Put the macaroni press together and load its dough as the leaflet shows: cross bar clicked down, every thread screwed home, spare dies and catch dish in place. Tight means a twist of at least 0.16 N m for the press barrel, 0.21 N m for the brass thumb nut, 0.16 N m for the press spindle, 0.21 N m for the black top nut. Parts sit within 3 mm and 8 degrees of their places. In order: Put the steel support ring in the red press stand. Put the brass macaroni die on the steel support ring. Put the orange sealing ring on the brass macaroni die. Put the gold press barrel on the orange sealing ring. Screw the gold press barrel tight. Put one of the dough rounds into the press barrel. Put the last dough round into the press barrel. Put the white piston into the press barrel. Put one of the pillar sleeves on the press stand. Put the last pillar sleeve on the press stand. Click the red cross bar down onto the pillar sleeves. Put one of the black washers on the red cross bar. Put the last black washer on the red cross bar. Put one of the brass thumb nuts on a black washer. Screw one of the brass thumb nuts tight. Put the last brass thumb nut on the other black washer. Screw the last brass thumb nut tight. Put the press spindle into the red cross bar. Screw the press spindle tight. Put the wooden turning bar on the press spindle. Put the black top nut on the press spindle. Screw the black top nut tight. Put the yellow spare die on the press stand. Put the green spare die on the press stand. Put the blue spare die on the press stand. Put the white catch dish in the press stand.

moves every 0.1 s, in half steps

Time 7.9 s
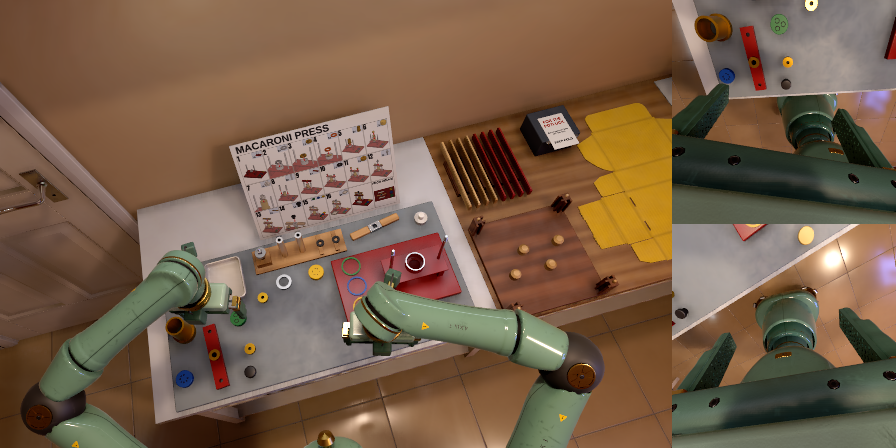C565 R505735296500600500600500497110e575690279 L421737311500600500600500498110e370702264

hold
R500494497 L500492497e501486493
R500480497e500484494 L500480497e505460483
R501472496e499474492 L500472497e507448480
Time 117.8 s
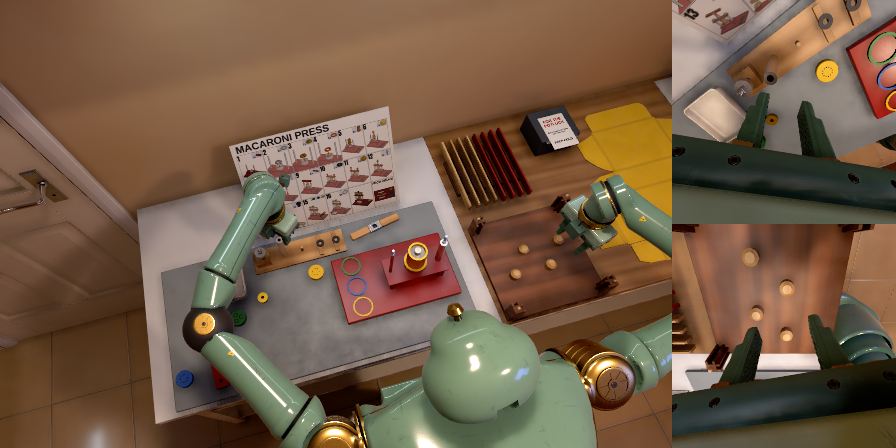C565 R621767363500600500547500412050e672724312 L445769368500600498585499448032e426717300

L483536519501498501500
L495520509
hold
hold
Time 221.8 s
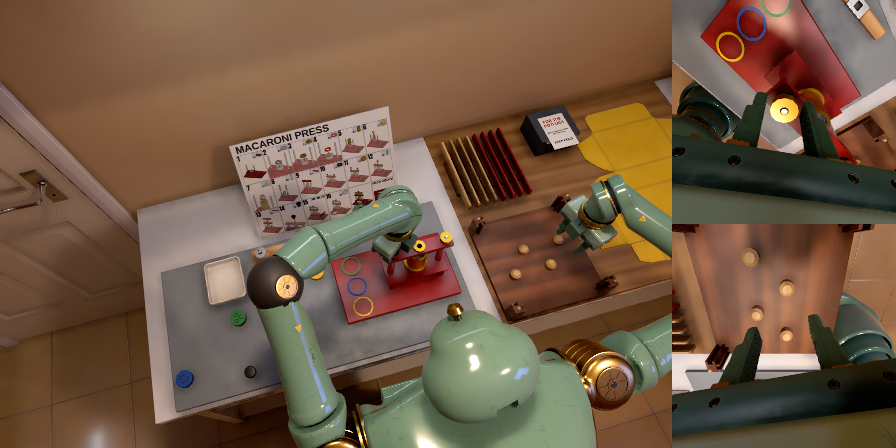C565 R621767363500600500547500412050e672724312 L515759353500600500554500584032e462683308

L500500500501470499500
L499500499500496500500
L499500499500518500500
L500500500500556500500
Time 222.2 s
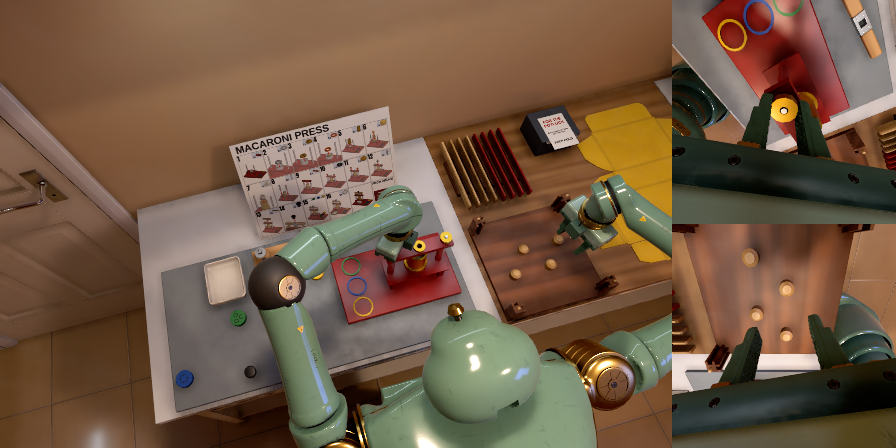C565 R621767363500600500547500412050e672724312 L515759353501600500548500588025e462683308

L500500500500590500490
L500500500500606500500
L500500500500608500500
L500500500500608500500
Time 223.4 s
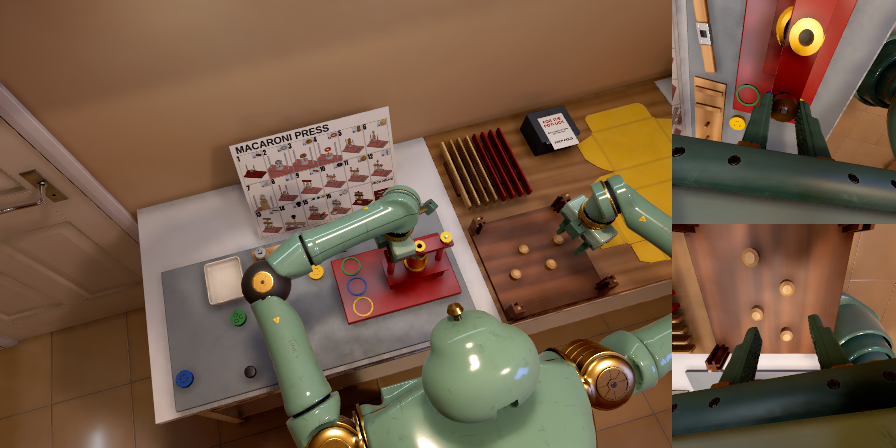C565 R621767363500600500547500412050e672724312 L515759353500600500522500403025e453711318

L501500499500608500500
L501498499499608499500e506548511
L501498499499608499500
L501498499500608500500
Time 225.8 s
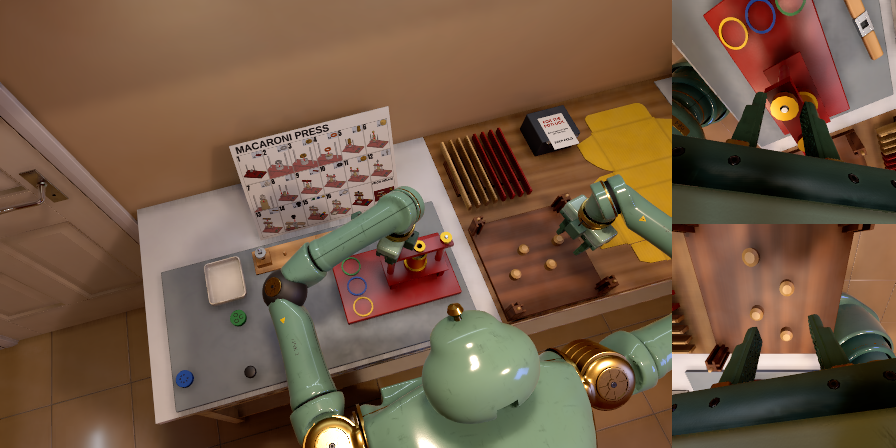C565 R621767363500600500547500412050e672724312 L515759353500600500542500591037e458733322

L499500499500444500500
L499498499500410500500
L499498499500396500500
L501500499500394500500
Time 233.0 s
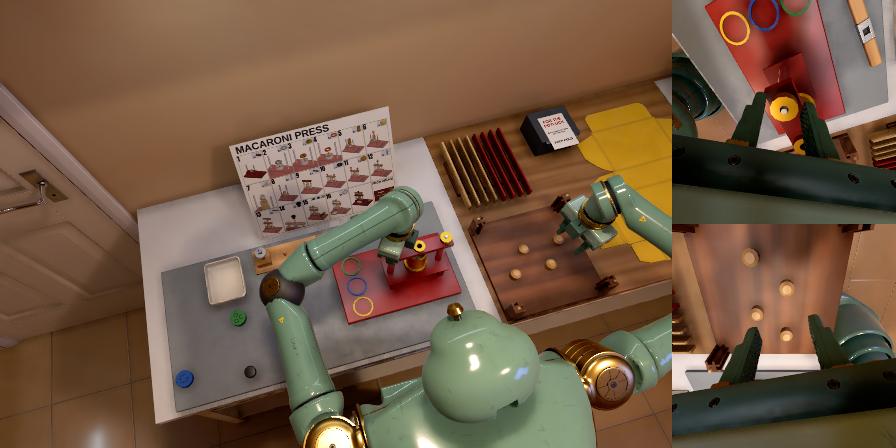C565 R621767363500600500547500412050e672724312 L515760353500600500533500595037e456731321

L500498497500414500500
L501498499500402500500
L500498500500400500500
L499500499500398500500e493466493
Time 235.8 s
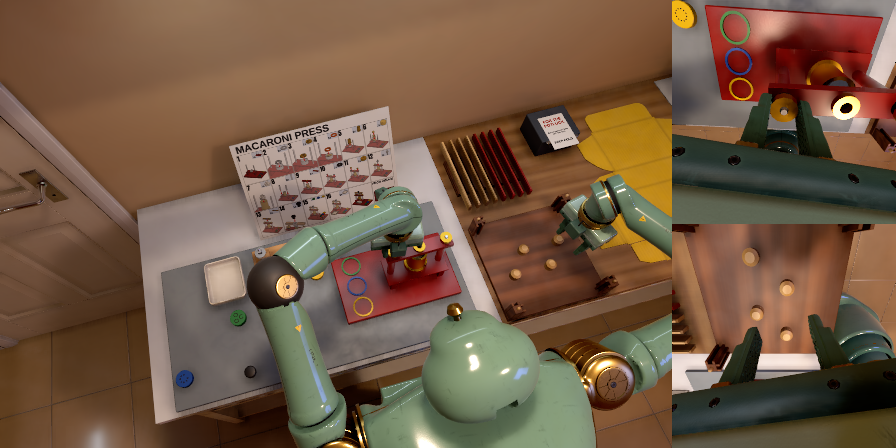C565 R621767363500600500547500412050e672724312 L515760353500600500599500511027e462684309

L500498500500516500500e488518508
L500500500500552500500
L501500499500584500500
L501500499500596500500
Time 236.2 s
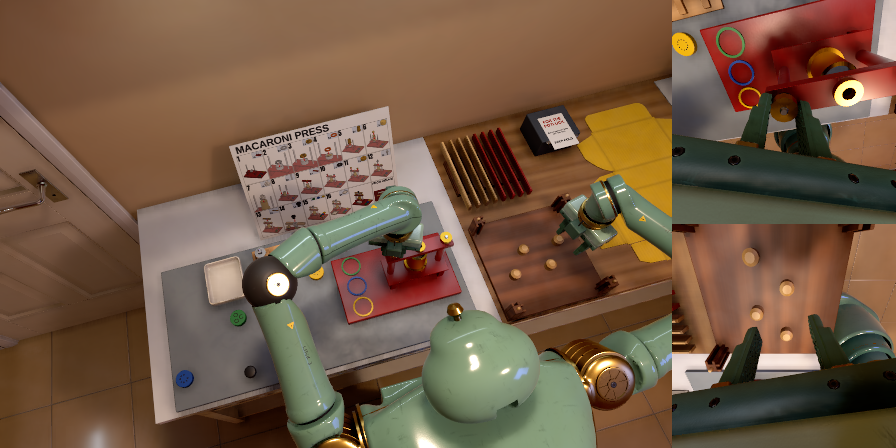C565 R621767363500600500547500412050e672724312 L515760353500600500597500475027e458690311

L501500499500598500500
L501500499499600499500
L501498499499600499500
L501498499500600500500
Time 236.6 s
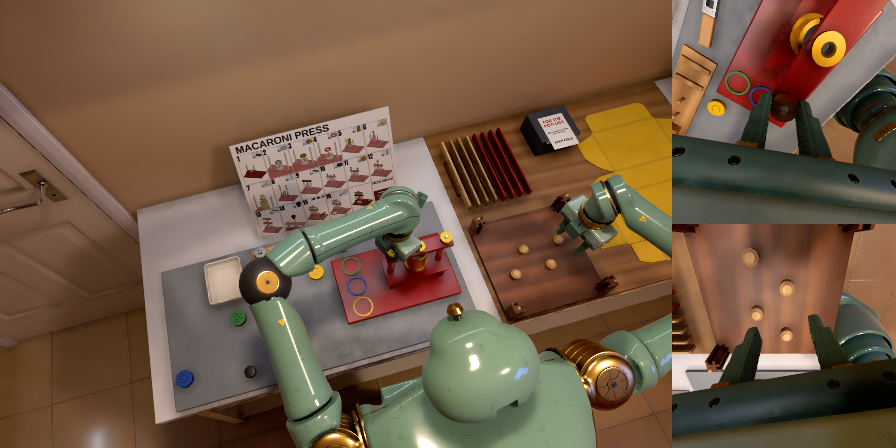C565 R621767363500600500547500412050e672724312 L515760353500600500553500415027e454699315

L501498499500600500500
L501498499499598499500
L501498499499598499500
L501498499499598499500
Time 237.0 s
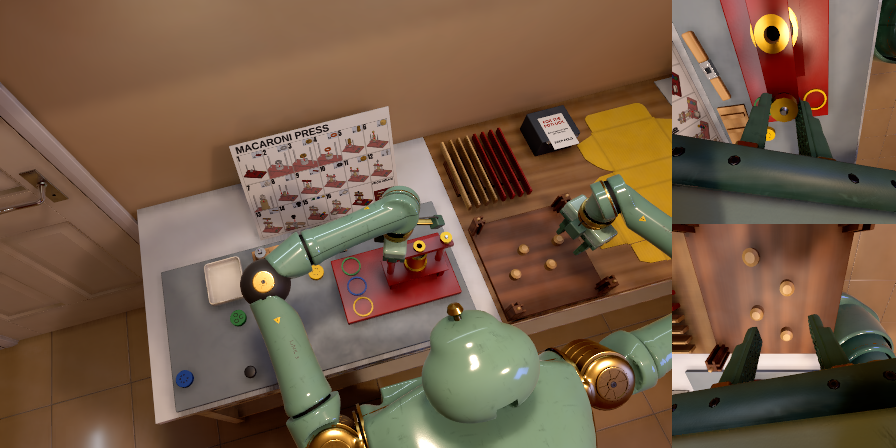C565 R621767363500600500547500412050e672724312 L515760353500600500480500402027e453708317

L501498499500598500500
L501500499500598500500e502528507
L501498499500598497500
L501498499499598499500
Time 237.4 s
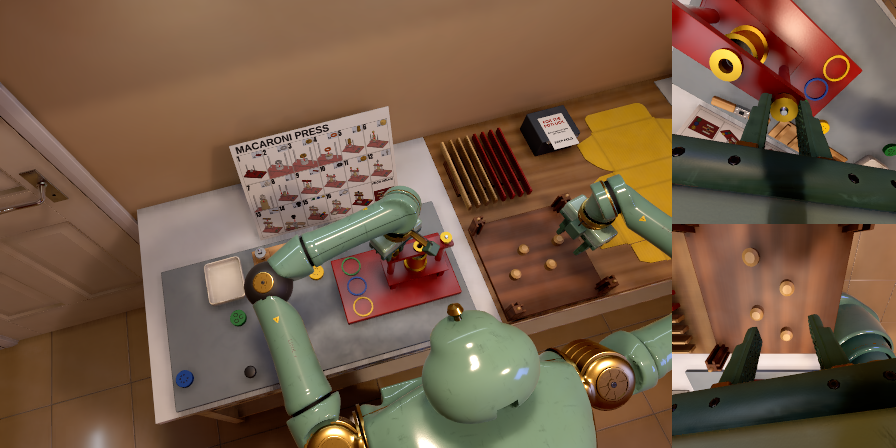C565 R621767363500600500547500412050e672724312 L515760353500600500418500443027e453716319

L501498499499598499500
L501498499501598499500
L501498499501600499500
L501498499500600497500
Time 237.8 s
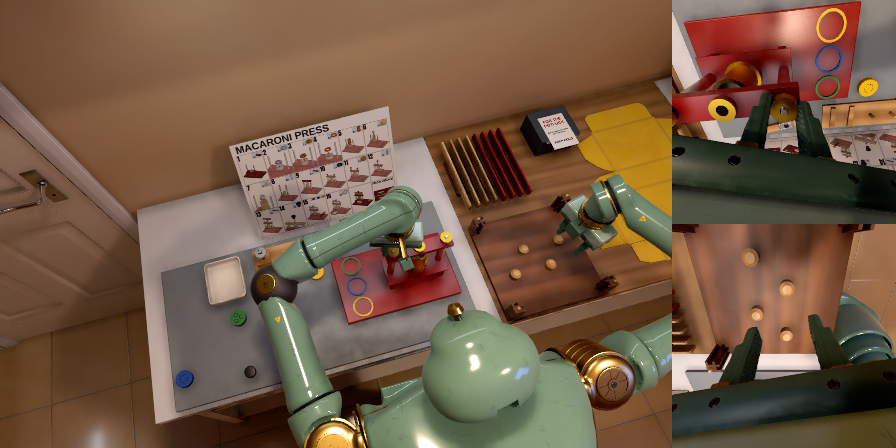C565 R621767363500600500547500412050e672724312 L515760353500600500401500515027e454724320

L501500499500596497500e503520503
L501500499500580500500e501504501
L501500499500564500500e501502501
L501500499500558500500e500502500
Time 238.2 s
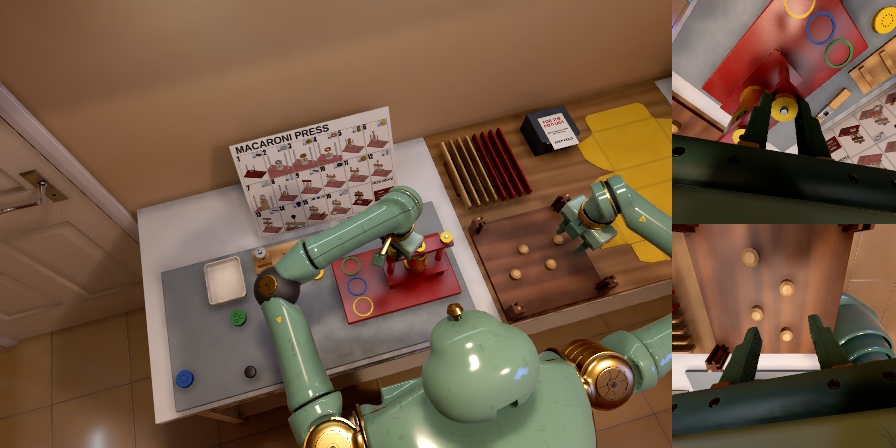C565 R621767363500600500547500412050e672724312 L515760353500600500428500570025e455726321

L500500497500556500500e500502500
L500500497500558500500e499502499
L501500499499554499500
L501500499499534499500e500504500
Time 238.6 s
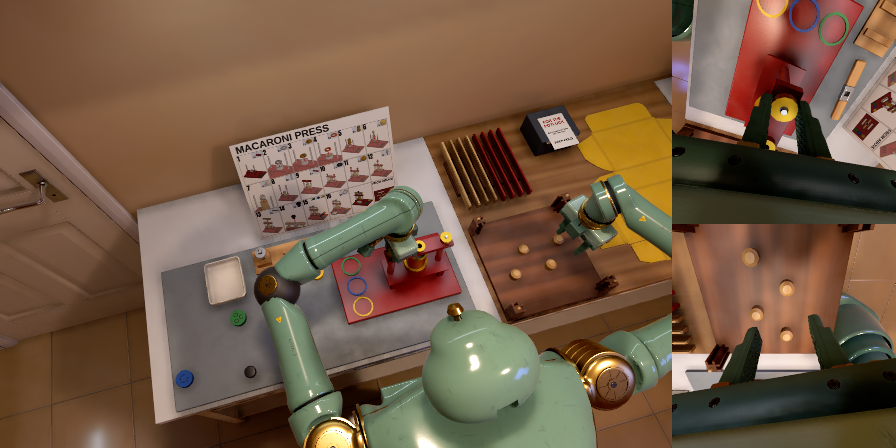C565 R621767363500600500547500412050e672724312 L515760353500600500462500592026e455727321

L501500499500514500500
hold
hold
L500500497501502499511
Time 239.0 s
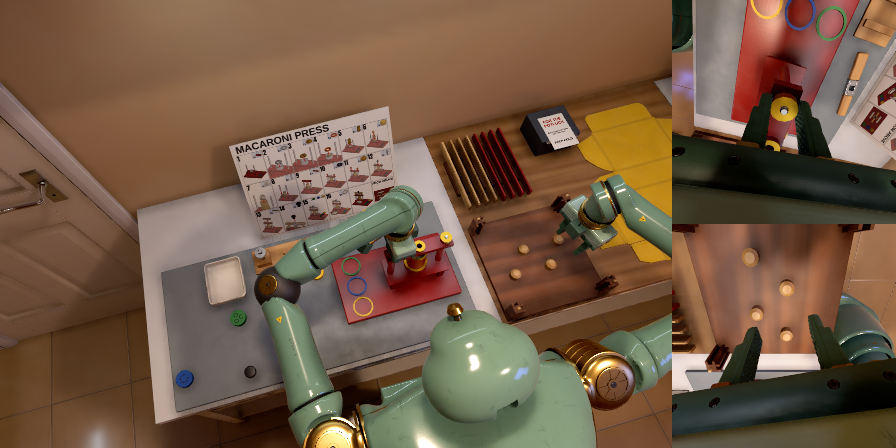C565 R621767363500600500547500412050e672724312 L515760353500600500467500594026e455726321

hold
L500500497500502500500
L500498500
L500484500500500500500
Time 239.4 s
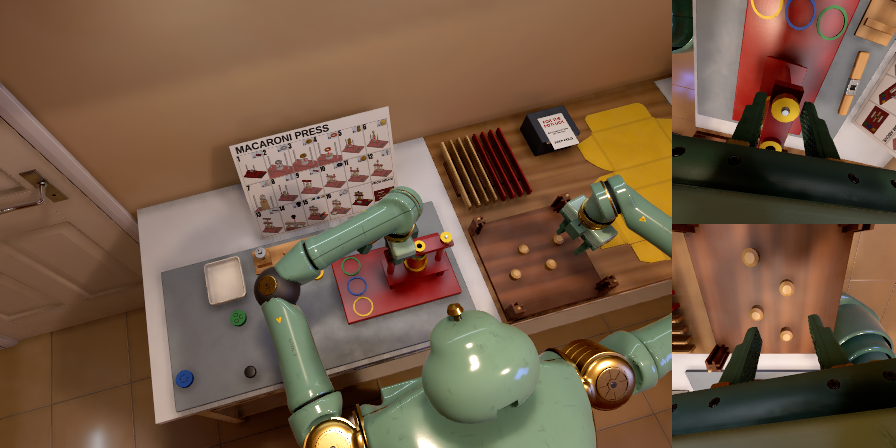C565 R621767363500600500547500412050e672724312 L515760353500600500468500595037e455727321

L499460499500496500500
L480452501500486500508
L455462506500474500500
L428480511500462500500
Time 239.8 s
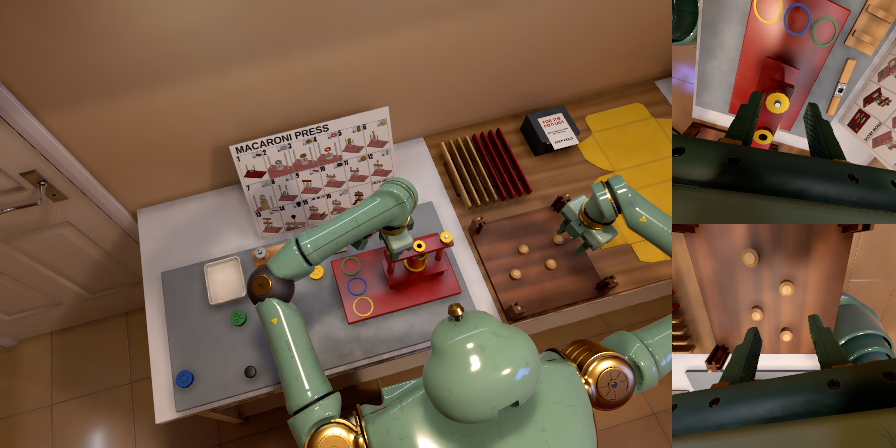C565 R621767363500600500547500412050e672724312 L510751354500600500458500591045e452719319

L407498514500450500500
L399510515500442500500
L396518515500438500500
L399524515500434500500
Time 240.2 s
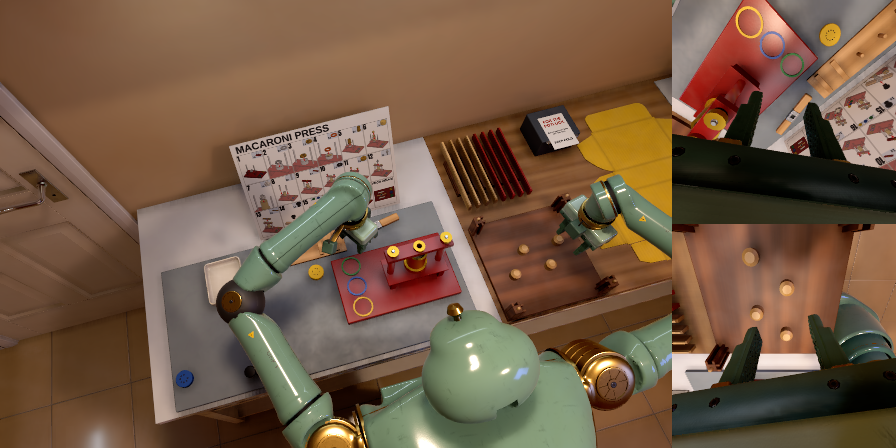C565 R621767363500600500547500412050e672724312 L488753357501600500424501565045e438718310

L400526516500432500500
L402528517500432500500
L403528516500432503500
L405532514500432503500
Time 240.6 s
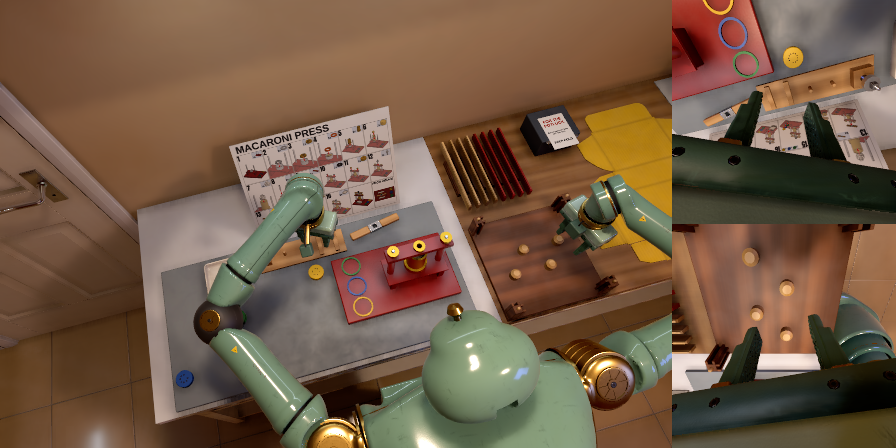C565 R621767363500600500547500412050e672724312 L466760361501600500401501517045e428721302

L405534514500432500500
L402536514500434500500
L402538514501436501500
L407542514500442503500
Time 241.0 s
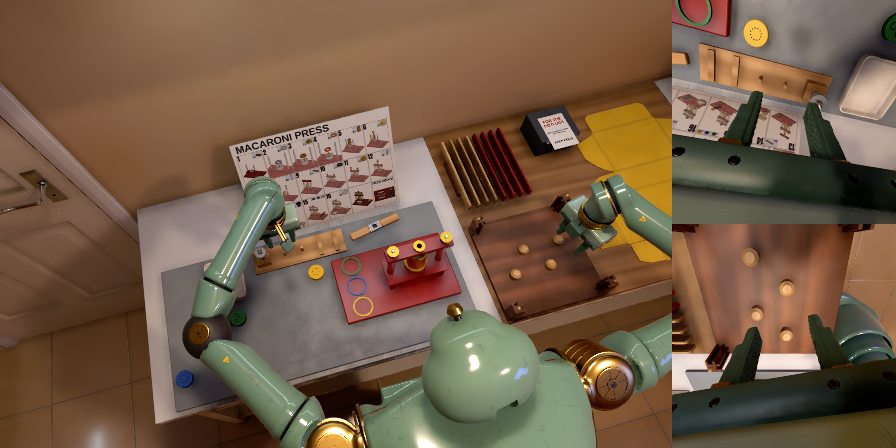C565 R621767363500600500547500412050e672724312 L445768364501600500406501465045e423724297

L414544515500448503500
L431544511501460501500
L458540505501474501500
L479528503501486501500
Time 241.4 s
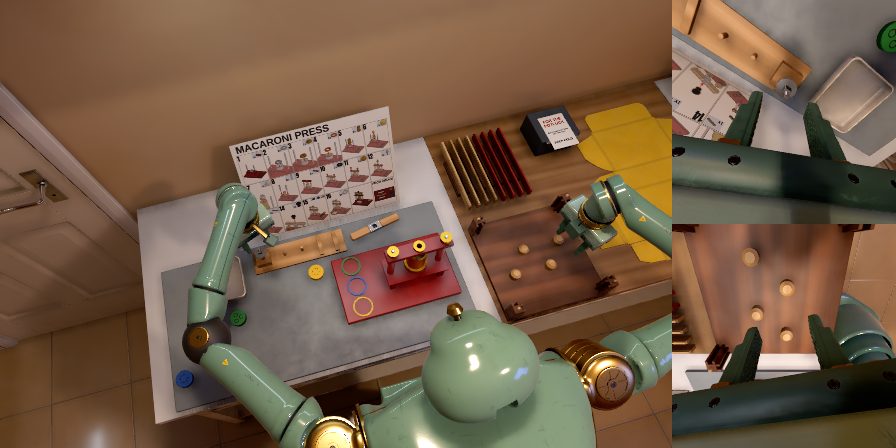C565 R621767363500600500547500412050e672724312 L429778366501600499422500438045e422729296

hold
hold
hold
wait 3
L503500500
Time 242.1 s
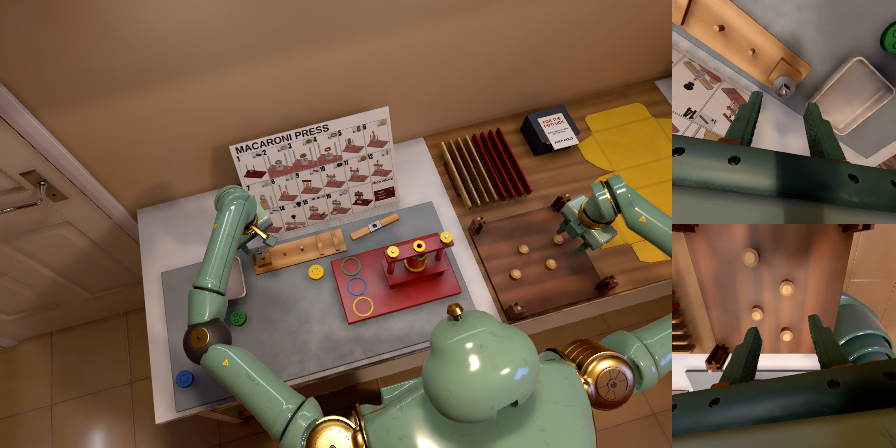C565 R621767363500600500547500412050e672724312 L429779367500600500423500436045e422730296

hold
L501498499
hold
hold
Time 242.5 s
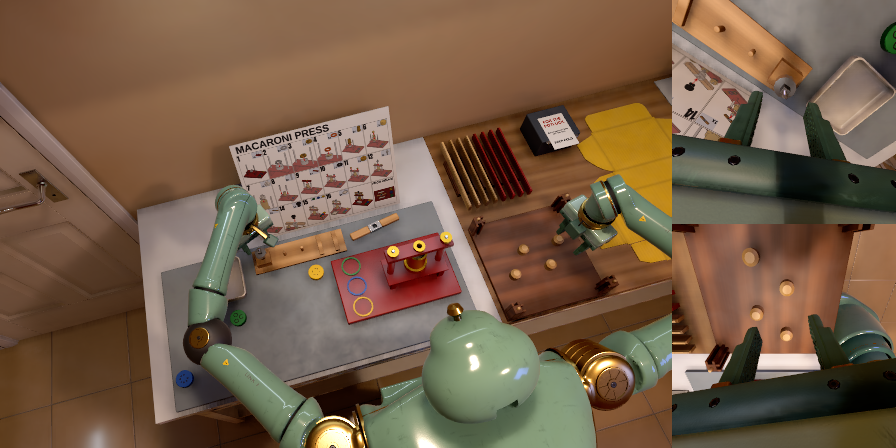C565 R621767363500600500547500412050e672724312 L429779367500600500423500436045e422730296

L499520499
L499542499
L499552499500498500500
L499552499
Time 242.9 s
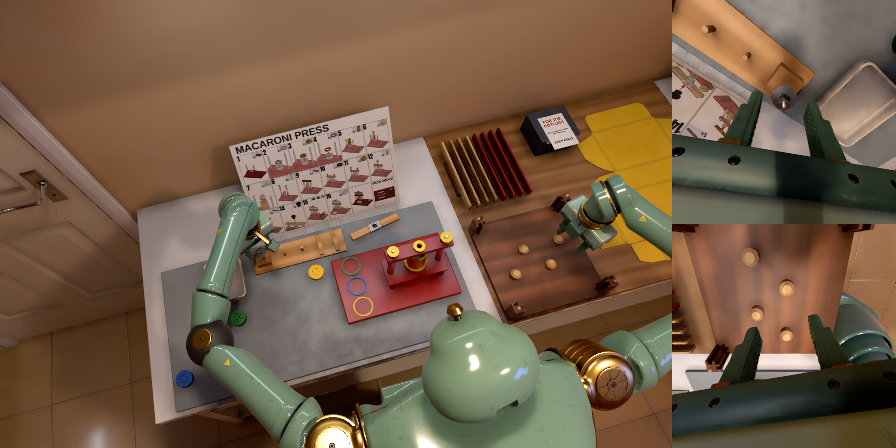C565 R621767363500600500547500412050e672724312 L428789367500600500423500436045e422734295

L499542499
L501532499
L501518499
hold
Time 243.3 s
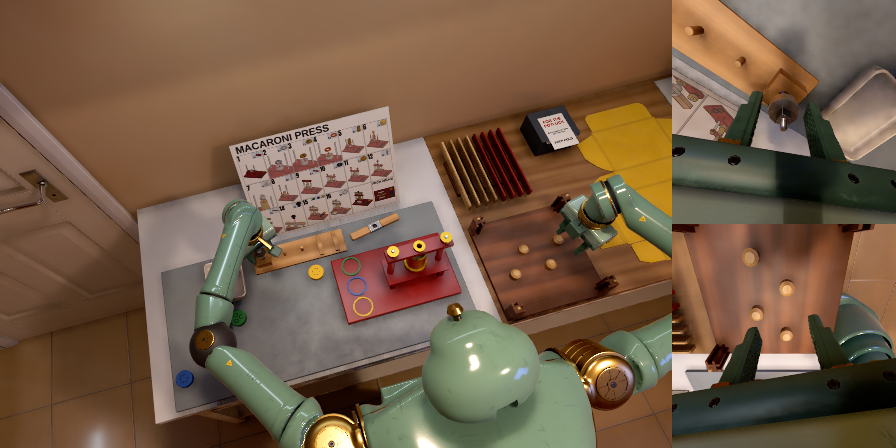C565 R621767363500600500547500412050e672724312 L429795367500600500423500436045e422738295

hold
L500498500500500500472
L500498500
hold
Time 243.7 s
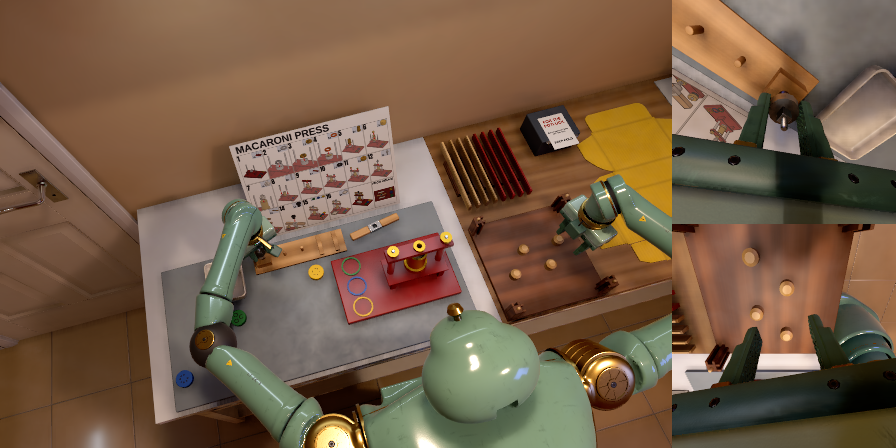C565 R621767363500600500547500412050e672724312 L429795367500600500423500436029e422738295

hold
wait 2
L501472499
L503448500
L513440503500494500500
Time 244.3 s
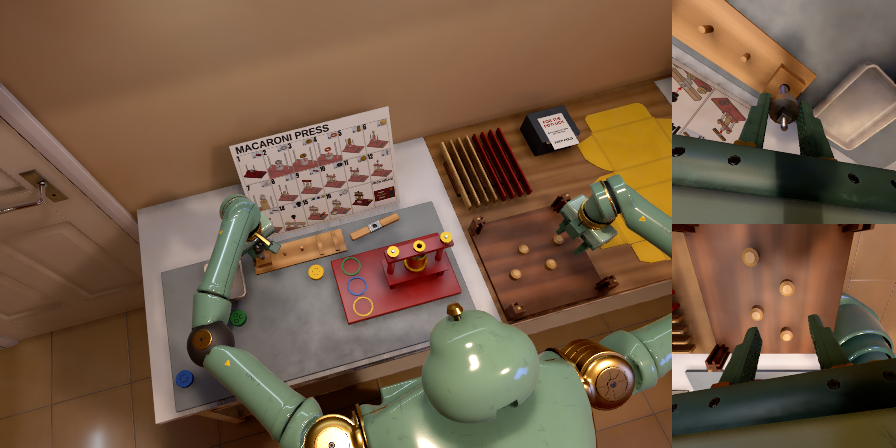C565 R621767363500600500547500412050e672724312 L429788367500600500424500435029e422735295

L529442510500488500500
L555446517500480500500
L578450521500472500500
L585454519500468500500
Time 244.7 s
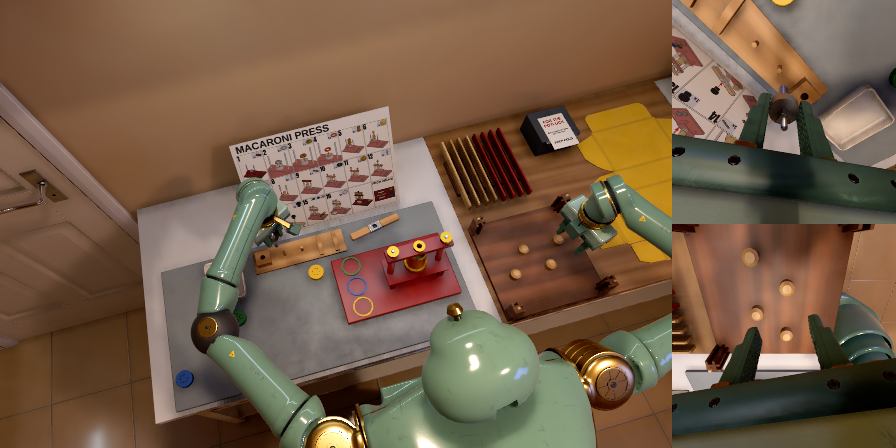C565 R621767363500600500547500412050e672724312 L443776371500600500437500423029e425728300

L586456515500466500500
L583460512500464500500
L578462508500464500500
L577464504499466499500e531458519
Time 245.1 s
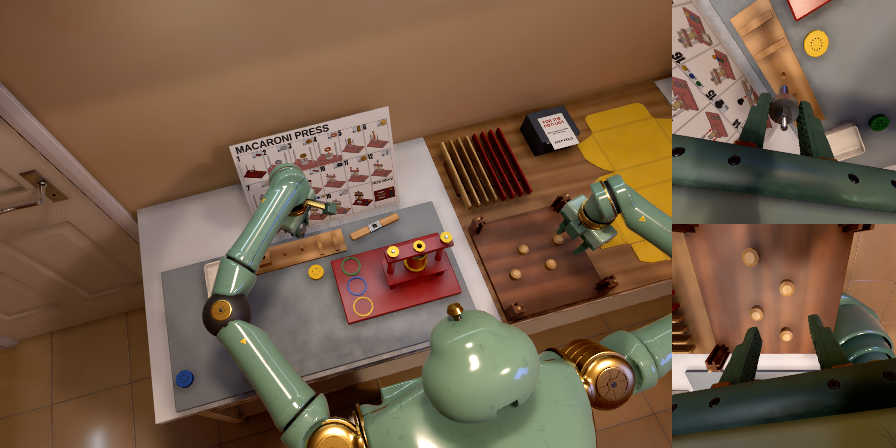C565 R621767363500600500547500412050e672724312 L461768373500600500460500408029e433721307

L577466501499466499500
L574466498500464500500
L572468497501464499500
L572470494501466499500
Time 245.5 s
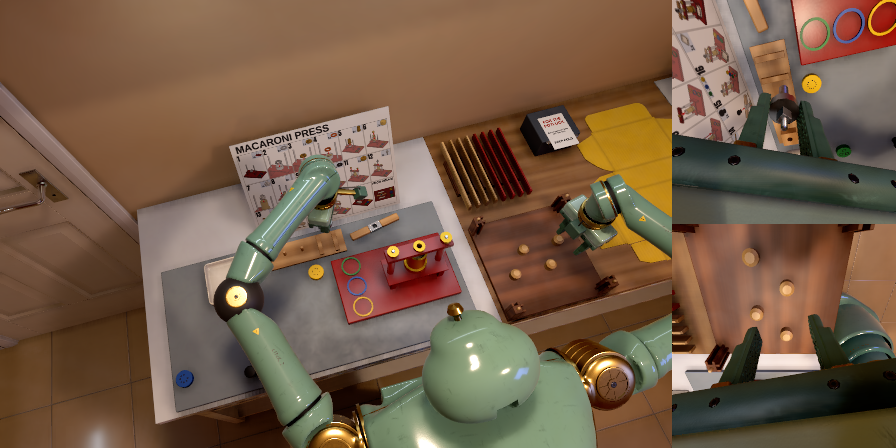C565 R621767363500600500547500412050e672724312 L477761373500600500486500401029e440712311

L573470493500466500500
L573468490500466500500
L573468487500466500500
L574470486500464500500
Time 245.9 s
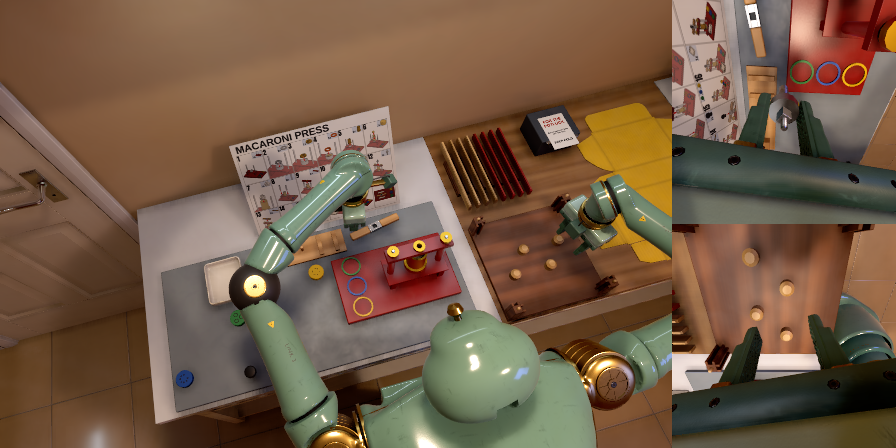C565 R621767363500600500547500412050e672724312 L494754371500600500513500401029e449704314

L577470483500464500500
L578470478501466499500
L578470475501466499500
L582470471500466500500
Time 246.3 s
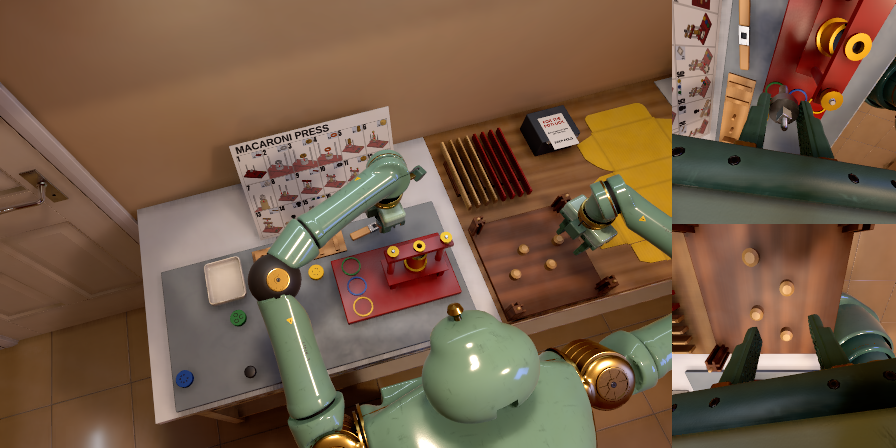C565 R621767363500600500547500412050e672724312 L511748366500600501539501408029e459695315

L587472465499466499500
L583478461499468499500
L573486463501474499500e548466491
L549504472501484499500e531480495
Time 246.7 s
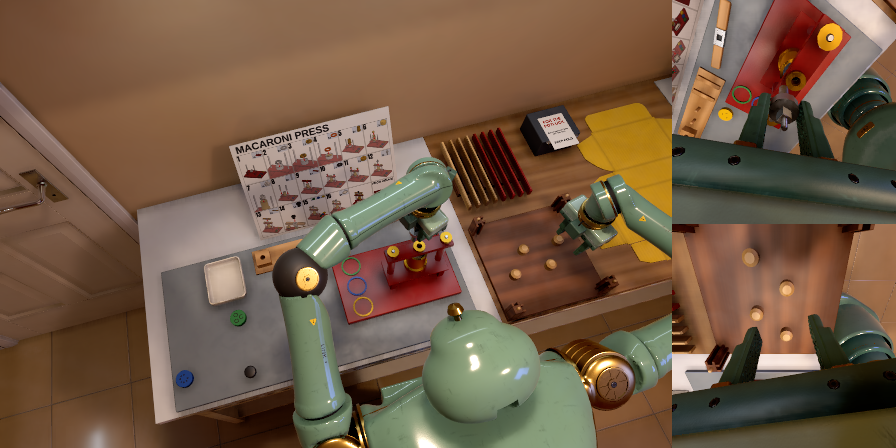C565 R621767363500600500547500412050e672724312 L529744358499600501558501419029e471687314

L526518483500492500500
L508514494499496499500
hold
hold
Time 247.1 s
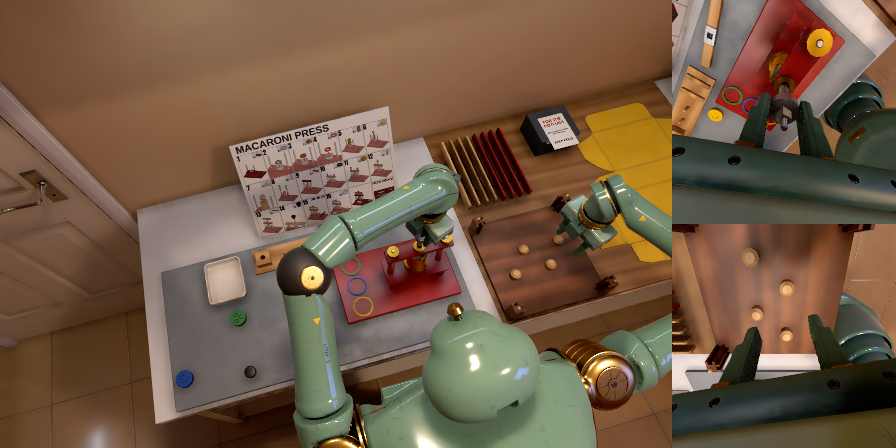C565 R621767363500600500547500412050e672724312 L530747357500600500561500420029e473687314

hold
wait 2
L501502499
L501504499500498500500
L501506499
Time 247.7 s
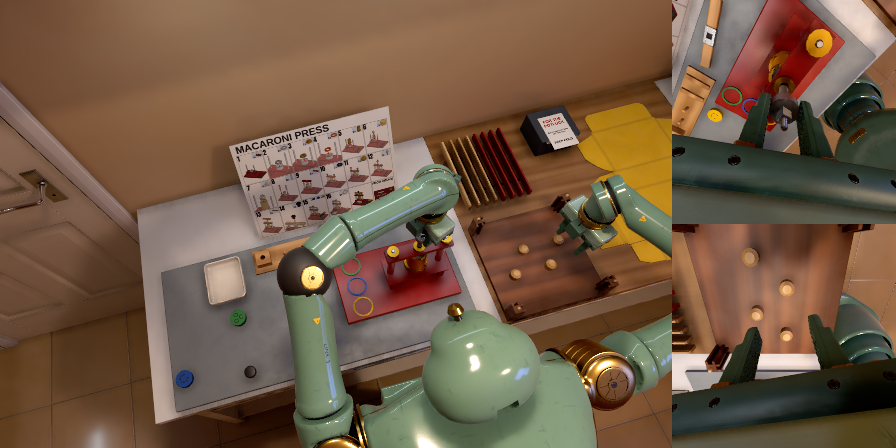C565 R621767363500600500547500412050e672724312 L531748357500600500561500421029e473687314

L501508499
L500510500
L499510499
L499510499
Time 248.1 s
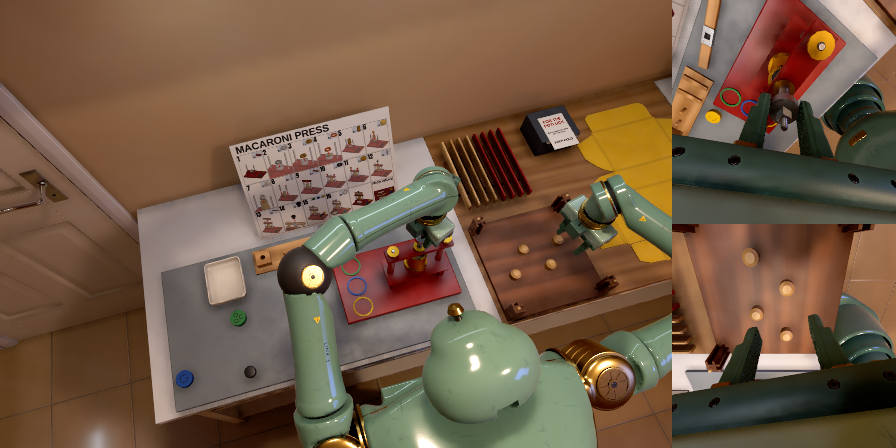C565 R621767363500600500547500412050e672724312 L531750357500600500561500421029e473688315

L499510499
L501510499
L500508500
L500508500
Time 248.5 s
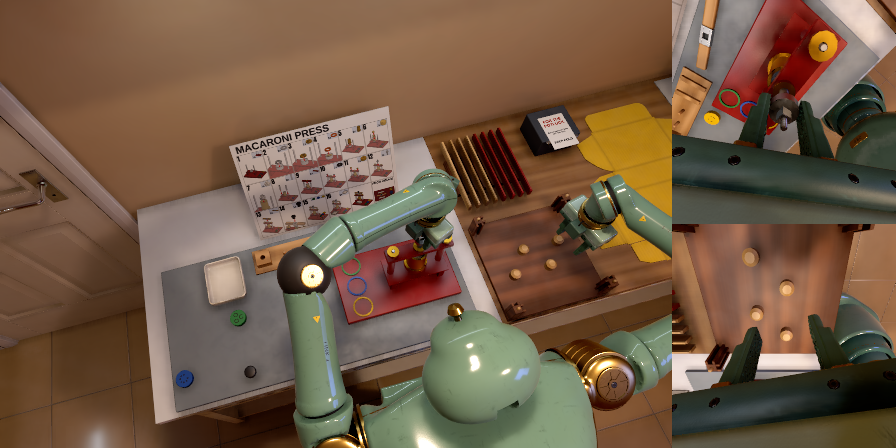C565 R621767363500600500547500412050e672724312 L531752357500600500561500421029e473689315

L500498500
hold
hold
hold
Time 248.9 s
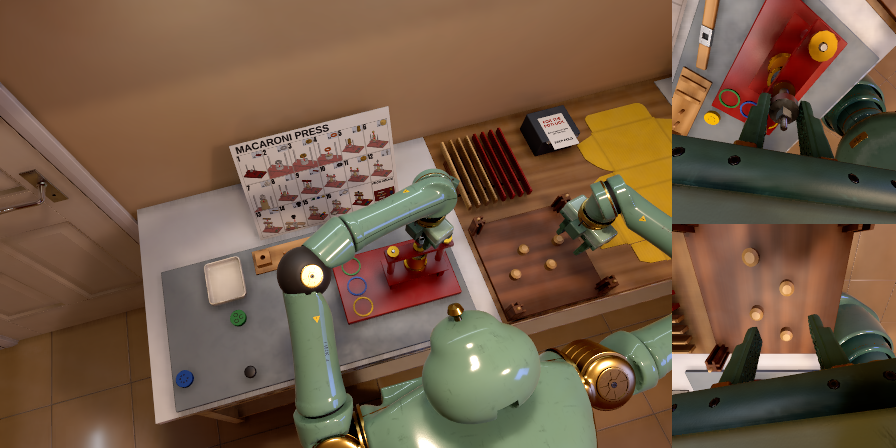C565 R621767363500600500547500412050e672724312 L531752357500600500561500421029e473689315

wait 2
L500500497
L500500497501506499500
L500500497500544500500
L498502496500582500500
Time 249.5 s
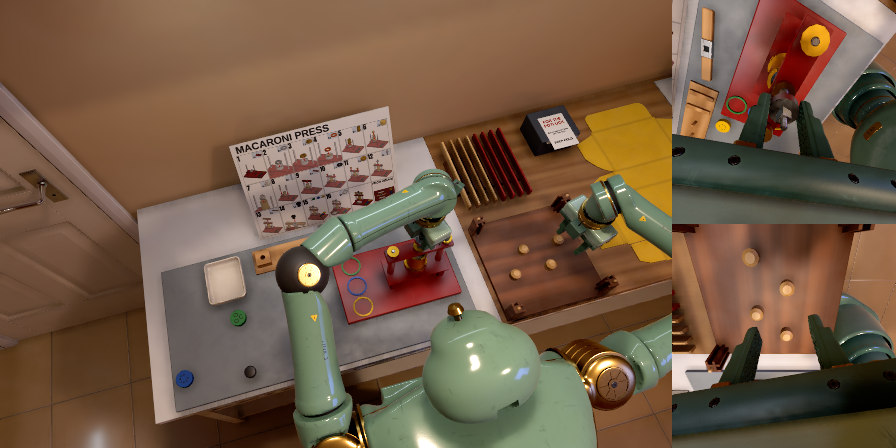C565 R621767363500600500547500412050e672724312 L531752357500600500541500409029e472691316

L498502496500598500500
L498502496500602500500
L497502497500602500500
L497502497500602500500
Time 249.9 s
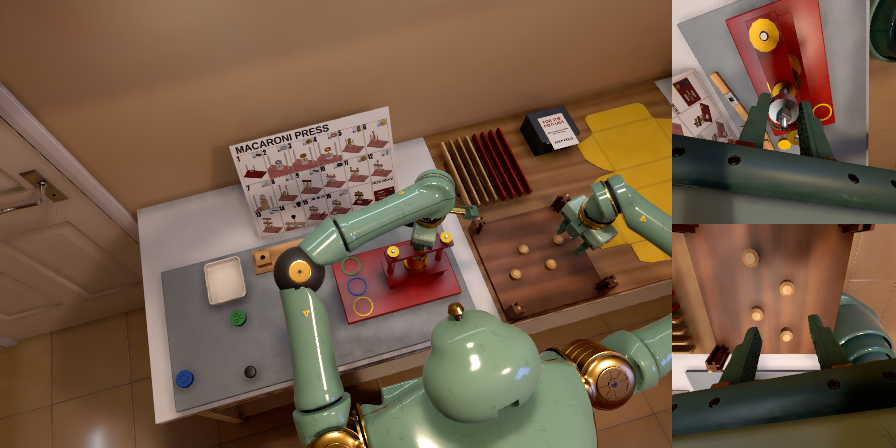C565 R621767363500600500547500412050e672724312 L531752357500600500466500406029e469700320

L497502497500602500500
L497502497500602500500
L497502497500602500500
L497502497499604501500
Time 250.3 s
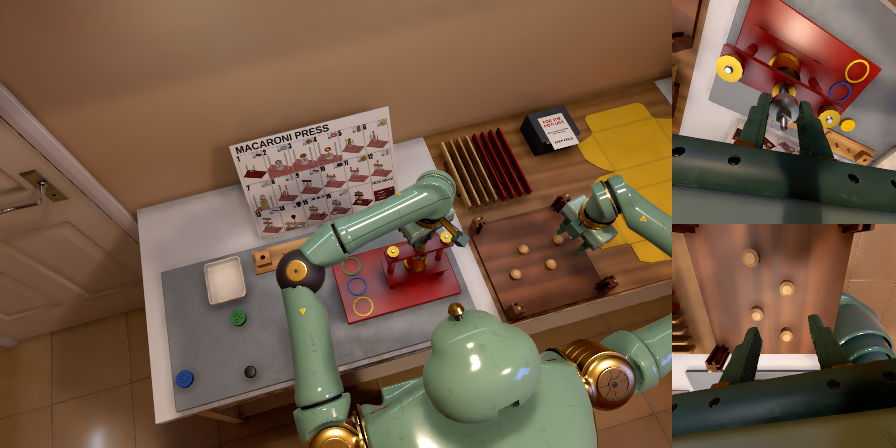C565 R621767363500600500547500412050e672724312 L530752358500600501410500457029e468710323

L497502497499604501500
L497502497499602499500
L497502497497602500500
L497502497500602500500e506528505
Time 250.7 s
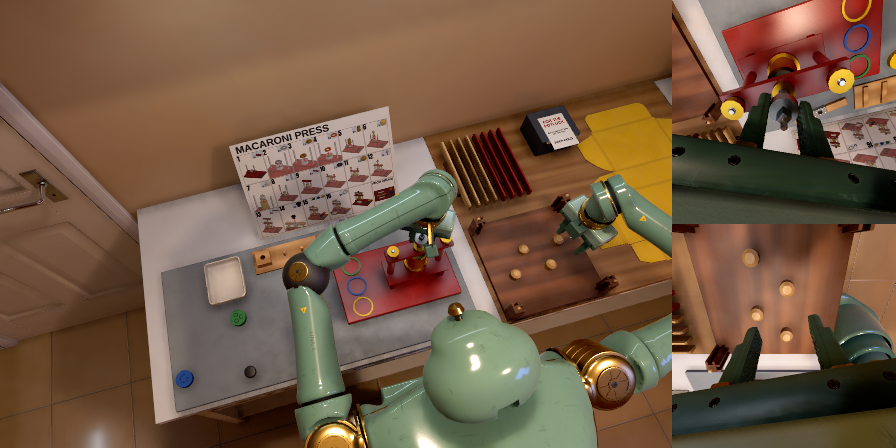C565 R621767363500600500547500412050e672724312 L530752358500600500406500533029e470718325

L497502497500602500500e503516503
L497502497500602500500e501508501
L497502497500602500500e501504501
L499502499500602500500e501500501
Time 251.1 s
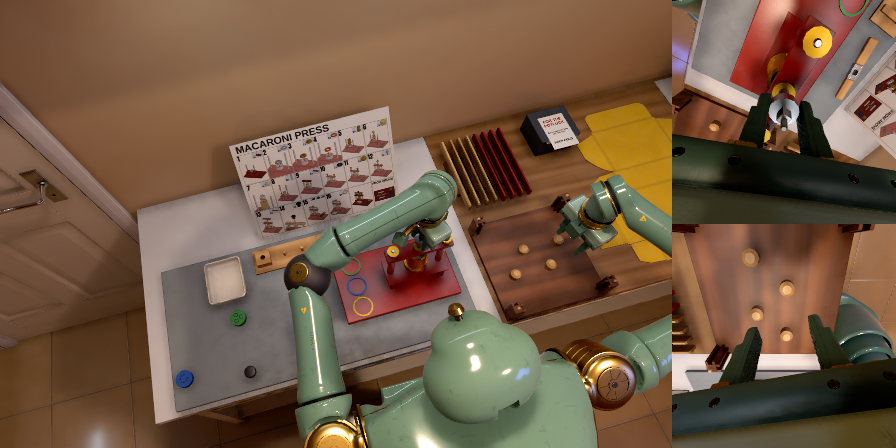C565 R621767363500600500547500412050e672724312 L530752358500600501456499590029e470720325

L499502499500602500500
L498502496499602501500
L498502496499602501500
L500502497499596499500
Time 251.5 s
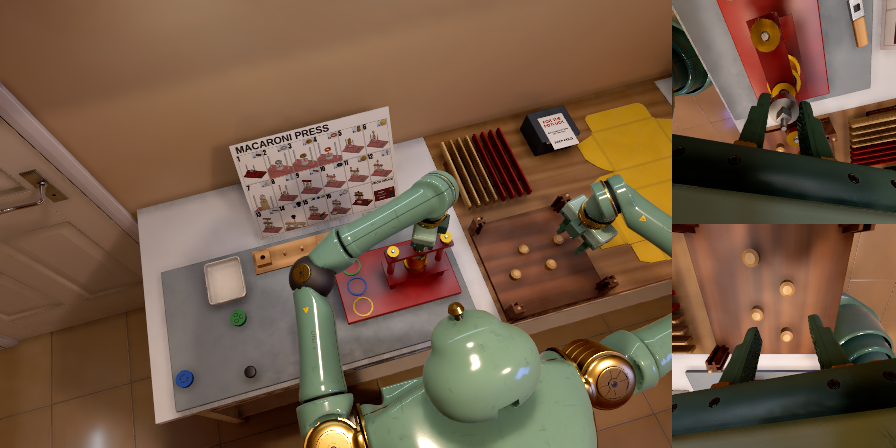C565 R621767363500600500547500412050e672724312 L530752358499600501531499595029e472724325

L500502497499560499500
hold
hold
L499498499500500500500
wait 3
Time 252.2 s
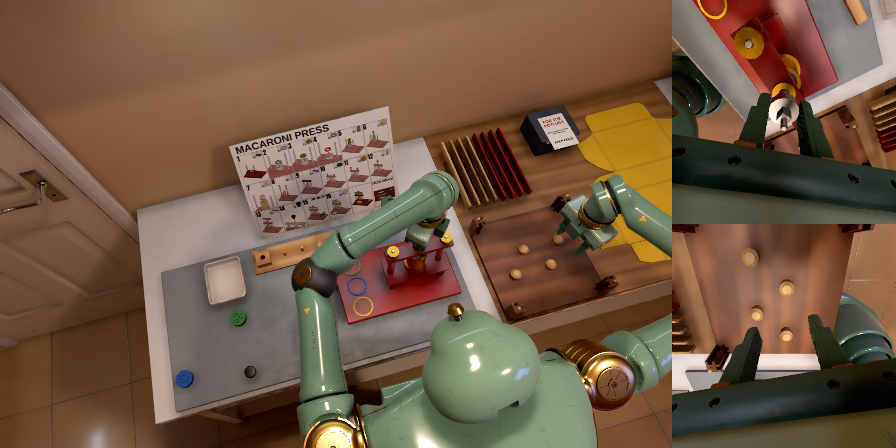C565 R621767363500600500547500412050e672724312 L530752358500600501546499589029e473727326

L500500497500494500511
L500502497499482499500
L500502497499446499500
L499500499500410500500
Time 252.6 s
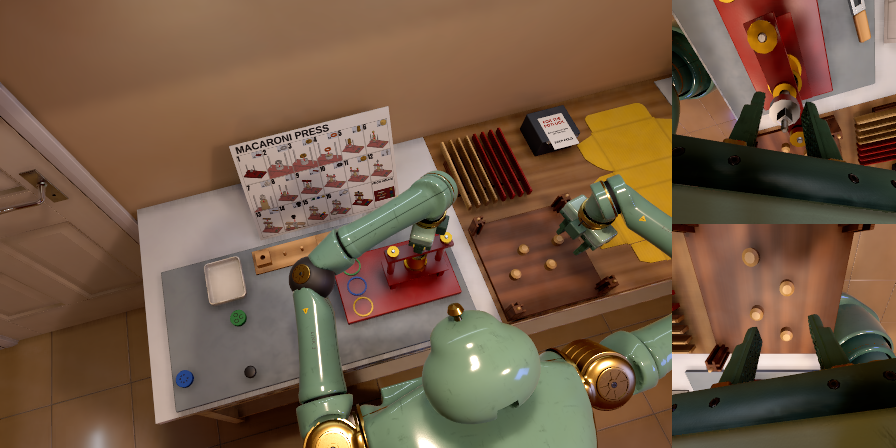C565 R621767363500600500547500412050e672724312 L530753358500600500518500598040e472725325

L500498497500396500500
L500498497500394500500
L500498500500394500500
L500498500500394500500e491464492
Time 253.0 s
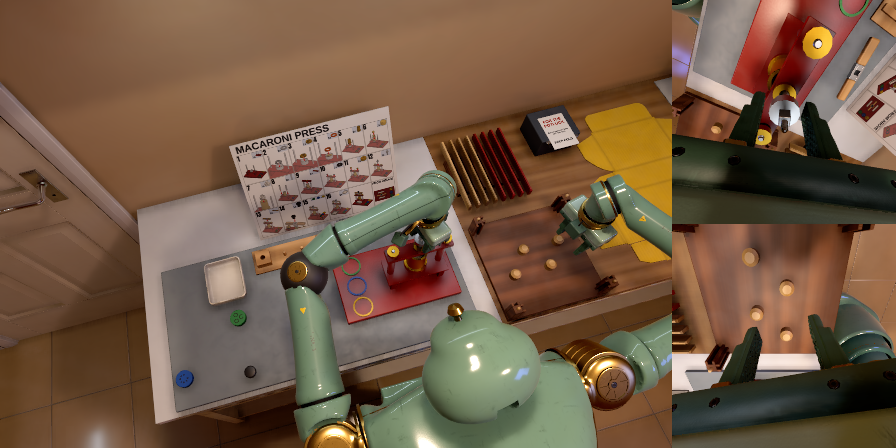C565 R621767363500600500547500412050e672724312 L530753357500600500440500580040e469716324

L500498500501394499500
L500498497501394501500
L500498497500394500500
L501498499500396500500
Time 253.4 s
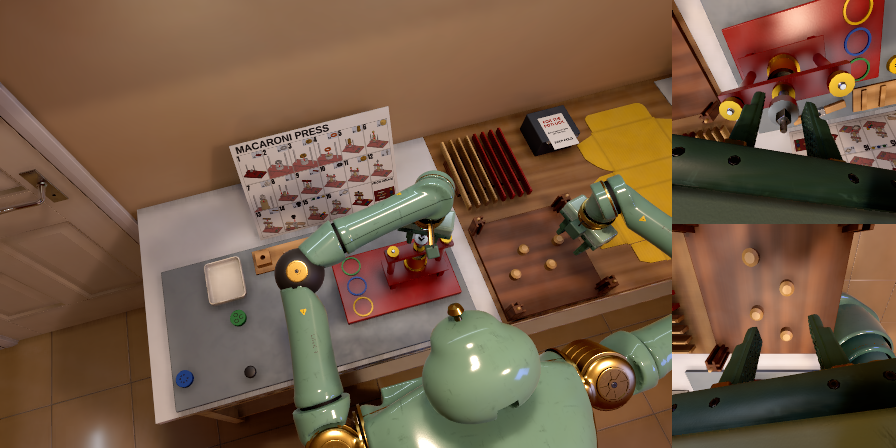C565 R621767363500600500547500412050e672724312 L530753357500600500401500511040e468707322

L500498500500396500500
L500498500500394500500
L499498499501394499500
L499498499503394500500
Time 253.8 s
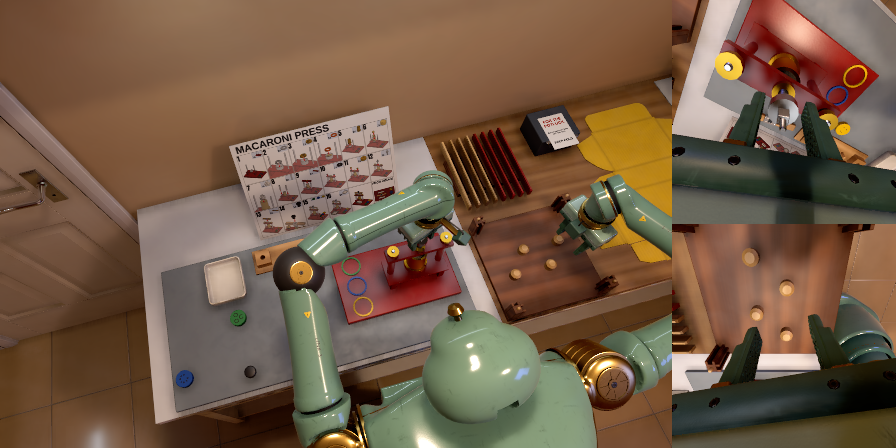C565 R621767363500600500547500412050e672724312 L530753357500600500424501435040e469698319

L499498499500394500500
L501498499500394500500e520454480
L500498500500394500500
L499498499500394500500e512474487
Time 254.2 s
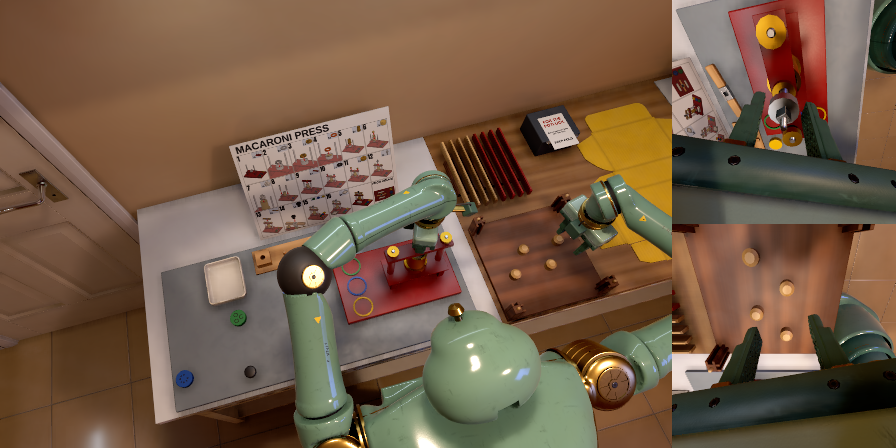C565 R621767363500600500547500412050e672724312 L530752357500600500496500400040e473688315

L499500499501394499500e505492497
L500500500501394499500e500500500
L500498500499394499500e500504503
L500498497499396499500e499502501
